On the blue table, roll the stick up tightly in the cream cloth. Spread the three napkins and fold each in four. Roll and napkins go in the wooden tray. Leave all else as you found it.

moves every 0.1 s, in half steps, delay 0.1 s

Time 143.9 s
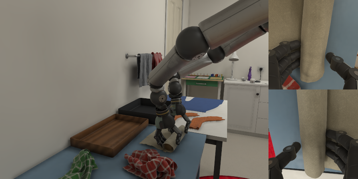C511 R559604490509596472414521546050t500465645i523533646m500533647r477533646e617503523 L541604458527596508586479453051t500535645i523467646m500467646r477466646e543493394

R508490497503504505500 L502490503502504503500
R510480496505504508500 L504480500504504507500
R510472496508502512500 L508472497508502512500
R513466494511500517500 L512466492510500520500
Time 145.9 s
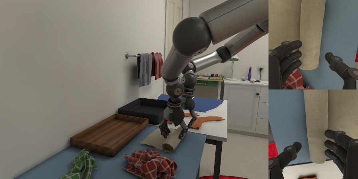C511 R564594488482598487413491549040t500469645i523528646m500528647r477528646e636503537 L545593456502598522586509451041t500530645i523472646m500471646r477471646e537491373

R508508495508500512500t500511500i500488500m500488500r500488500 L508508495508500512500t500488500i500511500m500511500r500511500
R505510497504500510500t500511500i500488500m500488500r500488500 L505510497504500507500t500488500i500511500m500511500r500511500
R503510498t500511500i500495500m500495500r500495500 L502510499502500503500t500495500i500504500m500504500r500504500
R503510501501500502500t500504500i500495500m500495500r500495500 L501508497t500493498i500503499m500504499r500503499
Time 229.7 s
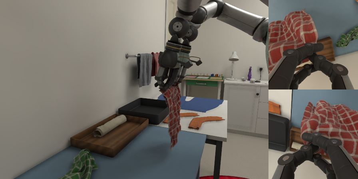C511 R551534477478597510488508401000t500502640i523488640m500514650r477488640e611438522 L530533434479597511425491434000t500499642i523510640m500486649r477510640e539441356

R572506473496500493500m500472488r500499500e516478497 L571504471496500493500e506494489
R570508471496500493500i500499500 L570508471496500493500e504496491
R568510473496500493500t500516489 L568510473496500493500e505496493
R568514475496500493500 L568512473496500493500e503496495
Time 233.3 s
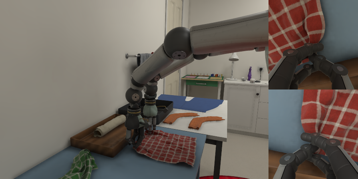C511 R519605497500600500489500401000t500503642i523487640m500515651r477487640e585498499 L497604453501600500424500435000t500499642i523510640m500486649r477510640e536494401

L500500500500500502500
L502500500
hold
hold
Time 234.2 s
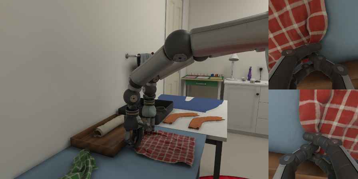C511 R518606496499600494485493401000t500499641i523499643m500514650r477500644e586499500 L497606454505600505429507430000t500502641i523498644m500485648r477497644e535496399

R504508501490510502500t500467503i500527503m500516497 L502508498507488492500t500532504i500473503m500482498r500477503
R503506503494510501500t500479501i500526501m500517498r500519501 L500504498505488497500t500521501i500484500m500488499r500483500
R505504503496508501500t500490500i500521500m500514498r500514500 L499504494502488500500t500510500i500493500r500491500
R505504505498508500500t500493501i500511500r500511500 L499502494500488500500m500499500
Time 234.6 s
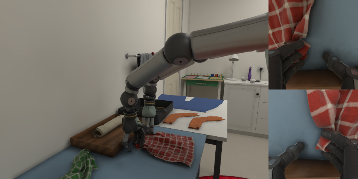C511 R517607496497599488478488403043t500471644i523531647m500532646r477528647e587501503 L496607453508599509435512425043t500530645i523471646m500470646r477472646e534498397

R505504505500510500500t500494501i500501500m500505499r500508500 L499502496500488500500t500503500
R506504507500510500500t500494501i500496500m500501500 L499502496500490500500
R506504507t500494501i500495500m500499501 L499502496500494500500
Rt500494501i500497500m500497501r500498500 L499500496t500503501
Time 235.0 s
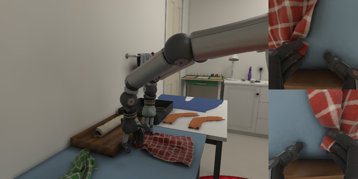C511 R517607497496599488472488405049t500470644i523532646m500536645r477535647e588501504 L496607453507599510441512420044t500531644i523470647m500470646r477470647e534498396

R506502501t500494501m500495501r500496500 L502498498
R506498501502500500500m500495501r500495500 L502496500
R504490501504500499500t500495501m500496501 L502488502498500502500
R504478499506500499500t500498500 L504476501495500503500t500499500
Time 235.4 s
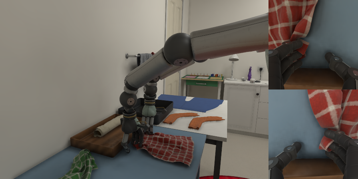C511 R518606498497599490472489405049t500465645i523530646m500532647r477531647e588500504 L495605453506599509441511420046t500533645i523470647m500470646r477470647e534497395

R503464497t500502500 L504466499
R504460499502500500500t500504500m500499500 L504462499498500502500
R507476503 L503474497
R504492501 Lt500499500
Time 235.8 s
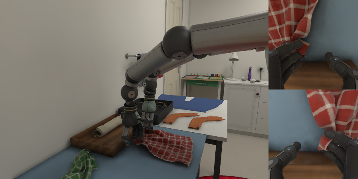C511 R518599498497600492472491404046t500467645i523530646m500531647r477530647e588495507 L495598452505600507441508420045t500533645i523470647m500470646r477470647e533492393

hold
hold
hold
hold
R506500499
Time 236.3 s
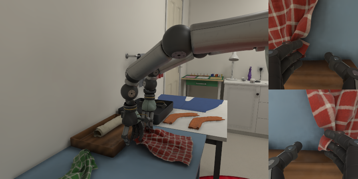C511 R518599498497600492472491404045t500468645i523530646m500530647r477530647e588495507 L495598452505600507441509420045t500532645i523470647m500470646r477470647e533492393

hold
hold
R507504503 L501502496
R509506506502500500500 L500506492498500500500
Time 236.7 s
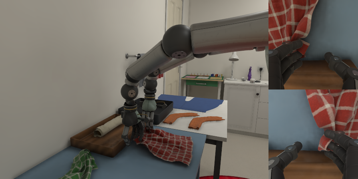C511 R518599498497600492472491404044t500468645i523530646m500530647r477530647e588495507 L495598452505600507441509420045t500532645i523470647m500470646r477470647e533492393

R511510512504500499500 L499510486
R512512516504500499500 L496512482497500503500
R514514516504500499500 L494514481495500505500
R514516516506500499500 L496514482495500503500
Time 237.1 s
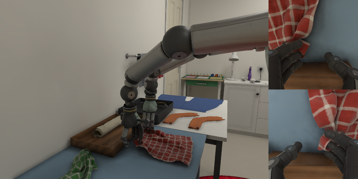C511 R520601501498600494472494404044t500468645i523530646m500530647r477530647e589496508 L494601449504600505441506420045t500532645i523470647m500470646r477470647e533493393

R513516514506500499500 L497516484495500503500
R513516512506500499500 L497516484495500505500
R510514510506500499500 L499514488
R507510505506500499500 L500510490497500503500
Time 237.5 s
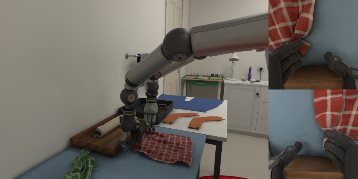C511 R522605504499600498472498404044t500468645i523530646m500530647r477530647e589498508 L493604446501600501441501419045t500532645i523470647m500470646r477470647e533495393

R506506501 L501506494
hold
hold
hold
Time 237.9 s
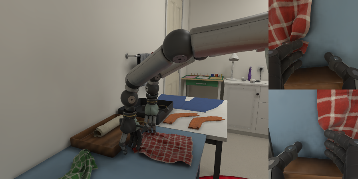C511 R522606504500600500472500404044t500468645i523530646m500530647r477530647e589498507 L492605445500600500441500419045t500532645i523470647m500469646r477470647e533495394

hold
R502500500i500511500
Ri500516501
Ri500517501
Ri500517500
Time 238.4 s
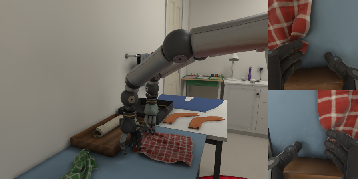C511 R522606504500600500472500404044t500468645i523540647m500530647r477530647e588498507 L492605445500600500441500419045t500532645i523470647m500469646r477470647e533495394

Ri500514499
Ri500512499
Ri500509500
Ri500507500
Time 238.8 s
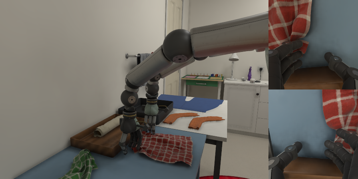C511 R522606504500600500472500404044t500468645i523556647m500530647r477530647e588498507 L492605445500600500441500419045t500532645i523470647m500470646r477470647e533495394

Ri500506500
Ri500506500
Ri500506500
Ri500505500
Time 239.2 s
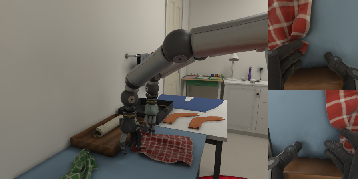C511 R522606504500600500472500404044t500468645i523564647m500530647r477530647e588498507 L492605445500600500441500419045t500532645i523470647m500470646r477470647e533495394

Ri500504500
Li500485501
Li500483501
Li500483501
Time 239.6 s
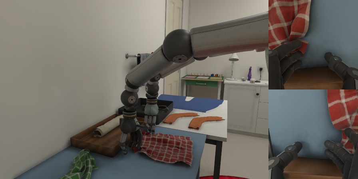C511 R522606504500600500472500404044t500468645i523569647m500530647r477530647e588498507 L492605445500600500441500419045t500532645i523461648m500470646r477470647e533495394

Li500483499
Li500485499
Li500488499
Li500491500
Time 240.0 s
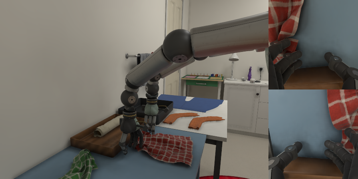C511 R522606504500600500472500404044t500468645i523569647m500530647r477530647e588498507 L492605445500600500441500419045t500532645i523443647m500470646r477470647e533495394

Li500493500
Li500493500
Li500493499
Li500494499
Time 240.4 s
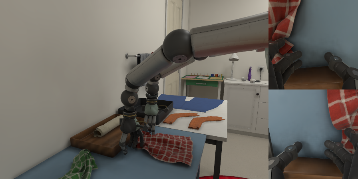C511 R522606504500600500472500404044t500468645i523569647m500530647r477530647e588498507 L492605445500600500441500419045t500532645i523435647m500470646r477470647e533495394

hold
hold
hold
R506492501500502500500 L502490498500498500500
R506480501500504500500 L503480495500496500500
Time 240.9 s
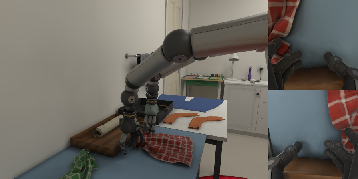C511 R522605504500600500472500404044t500468645i523569647m500530647r477530647e589497507 L493605445500600500441500419045t500532645i523431647m500470646r477470647e533495393

R506468501500506500500 L503468497500494500500
R506464501500508500500 L505464497500492500500
R506474501 L503474497
R504492499
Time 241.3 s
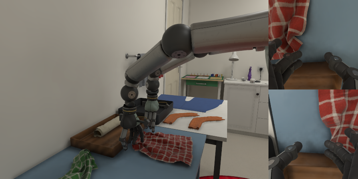C511 R523599504500600500467500406044t500468645i523569647m500530647r477530647e590493511 L493598445500600500445500417045t500532645i523431647m500470646r477470647e531491390

hold
hold
hold
hold
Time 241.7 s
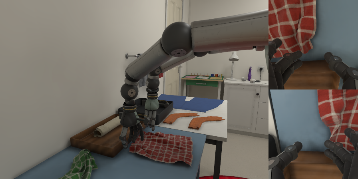C511 R523598504500600500467500406044t500468645i523569647m500530647r477530647e589493511 L493598444500600500445500417045t500532645i523431647m500470646r477470647e532491391

R502484491500504500500t500502500i500497500m500498500r500498500 L509484502500496500500t500498500i500504500m500502500r500502500
R501468484500510500500i500494500 L512468508500490500500i500507500
R497464478500510500500i500491500m500498500r500498500 L515464515500490500500i500510500m500502500
R496472472500508500500i500490500 L520472518500492500500i500511500
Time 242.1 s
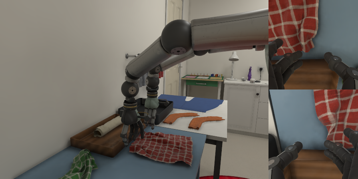C511 R522594502500600500463500407042t500469645i523565647m500529647r477529647e589490511 L494593446500600500449500414042t500531645i523436647m500471646r477472647e531488390

R495480475500506500500i500489500 L519480521500494500500i500511500
R496488480500504500500i500489500 L511486514500496500500i500511500
R500494490i500489500 L508494507500498500500i500512500
Ri500489500 Li500512500
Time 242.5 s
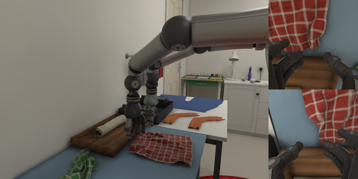C511 R521590497500600500459500409040t500470645i523552647m500528647r477528647e588489509 L497589449500600500452500412041t500530645i523449647m500472646r477472647e531486391

Ri500489500 Li500512500
Ri500489500 Li500512500
Ri500489500 Li500512500
Ri500488500 Lt500499500i500503500
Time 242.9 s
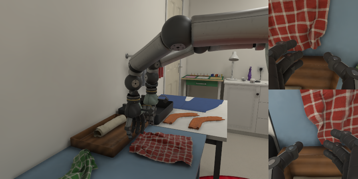C511 R521590497500600500459500409040t500470645i523539647m500528647r477528647e588489509 L497589450500600500452500412041t500530645i523463647m500472646r477472647e531486391

R502502500t500502500i500500499m500499500r500499500 Lt500495499i500499500m500503500r500502500
Rt500506498i500501499m500497499r500497499 Lt500499500i500505500m500501500r500500501
Rt500500499i500495500m500499500r500499500 Lr500499500
Rt500499500i500493500m500501500r500501500 Lm500499500r500499500
